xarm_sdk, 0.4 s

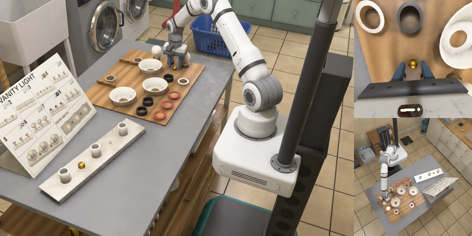R 563 -377 28, 0 0 -100, 99 14 0, 42. Base. Camera -62 1081 1015, 29 -71 -64, -92 -40 2
arm.set_servo_cartesian([562.7, -377.3, 27.8, -179.9, -0.2, 98.0])
arm.set_gripper_position(327)
base.move(0.0, 0.0, 0.0)

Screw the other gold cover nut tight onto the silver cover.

arm.set_servo_cartesian([562.8, -377.1, 24.9, -180.0, -0.1, 98.0])
arm.set_gripper_position(95)
base.move(0.1, 0.0, 0.0)
